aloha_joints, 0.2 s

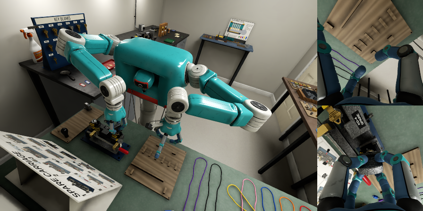R joints 108 19 -90 81 -70 76 152, 419 47 152, 0 0 -100, -30 95 0, 16, tips 0 -15 123, 20 0 123, 0 14 123, -19 0 122. L joints 69 71 -52 124 -83 97 -22, 374 271 170, 0 0 -100, 0 -100 0, 27, tips 0 20 111, 95 0 110, 0 -20 111, -96 0 109. Torso joints 499. Base. Camera 750 343 661, -73 -26 -64, -43 89 14
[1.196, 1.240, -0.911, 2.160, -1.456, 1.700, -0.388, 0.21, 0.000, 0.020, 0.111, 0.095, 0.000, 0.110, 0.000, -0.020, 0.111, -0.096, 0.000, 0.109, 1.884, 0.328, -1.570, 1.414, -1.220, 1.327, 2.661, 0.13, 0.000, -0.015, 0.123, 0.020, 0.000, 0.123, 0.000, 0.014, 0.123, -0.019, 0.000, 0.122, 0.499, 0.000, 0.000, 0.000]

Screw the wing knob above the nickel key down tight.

[1.197, 1.240, -0.911, 2.162, -1.455, 1.700, -0.385, 0.21, 0.000, 0.020, 0.111, 0.097, 0.000, 0.109, 0.000, -0.020, 0.111, -0.096, 0.000, 0.110, 1.888, 0.333, -1.574, 1.423, -1.214, 1.324, 2.707, 0.01, 0.000, 0.002, 0.113, -0.004, 0.000, 0.109, 0.000, -0.007, 0.109, 0.002, 0.000, 0.111, 0.499, 0.000, 0.000, 0.000]
